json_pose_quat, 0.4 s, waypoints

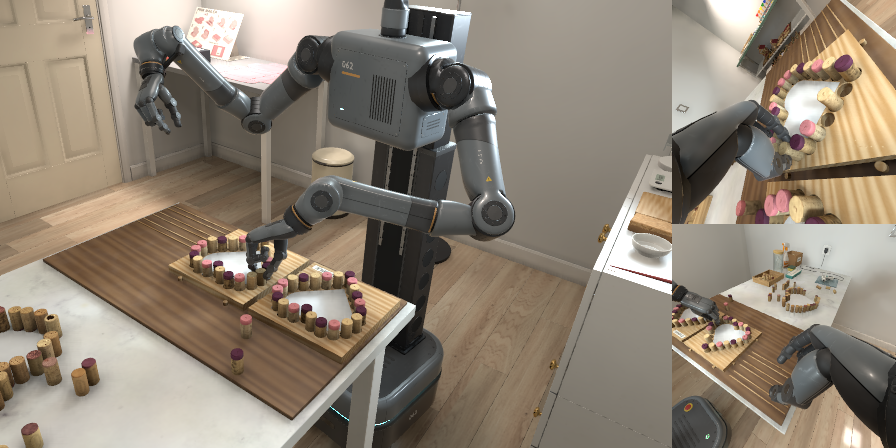R 437 -392 252, -25 43 -87, 94 34 -11, 21, tips 17 21 124, 26 73 125, 6 44 75, -13 40 67. L 512 57 57, 26 5 -96, -52 85 -9, 3, tips 12 -34 122, 25 -62 124, 6 -45 63, -14 -42 56. Base. Camera 1107 772 675, -67 -58 -47, -68 73 6
{"right": {"position": [0.437, -0.392, 0.252], "rotation": [0.237, -0.567, -0.782, -0.102], "gripper": 0.021, "thumb": [0.017, 0.021, 0.124], "index": [0.026, 0.073, 0.125], "middle": [0.006, 0.044, 0.075], "ring": [-0.013, 0.040, 0.067]}, "left": {"position": [0.512, 0.057, 0.057], "rotation": [0.133, -0.273, 0.953, -0.010], "gripper": 0.003, "thumb": [0.012, -0.034, 0.122], "index": [0.025, -0.062, 0.124], "middle": [0.006, -0.045, 0.063], "ring": [-0.014, -0.042, 0.056]}, "base": [0.000, 0.000, 0.000]}

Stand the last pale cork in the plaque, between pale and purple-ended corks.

{"right": {"position": [0.439, -0.391, 0.252], "rotation": [0.237, -0.567, -0.782, -0.101], "index": [0.025, 0.073, 0.125], "ring": [-0.013, 0.040, 0.066]}, "left": {"position": [0.512, 0.057, 0.056], "rotation": [0.128, -0.273, 0.954, -0.003], "gripper": 0.005, "thumb": [0.012, -0.032, 0.122], "index": [0.025, -0.063, 0.124]}, "base": [0.000, 0.000, 0.001]}
